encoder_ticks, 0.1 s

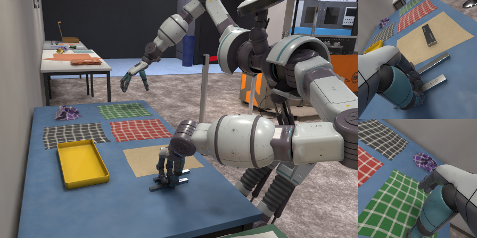R joints 33 127 -54 112 -6 10 117, 464 -691 990, 0 0 -100, 100 0 0, 119, tips 21 -14 152, 30 130 154, 6 130 155. L joints 93 67 -86 117 101 -47 -43, 568 195 872, 1 -5 -100, -14 99 -5, 11, tips 21 -41 153, 30 -72 155, 5 -73 155. Torso joints 456. Base. Camera 916 1081 1433, -37 -87 -33, -93 37 4
2429,3496,1437,3321,1983,2163,3376,119,21,-14,152,30,130,154,6,130,155,3110,2812,1071,3381,3199,1515,1553,11,21,-41,153,30,-72,155,5,-73,155,456,0,0,2048

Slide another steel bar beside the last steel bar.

2428,3497,1437,3321,1983,2163,3376,119,21,-14,152,30,130,154,6,130,155,3099,2832,1069,3424,3174,1530,1581,0,23,-50,151,30,-66,153,6,-70,154,456,0,0,2048
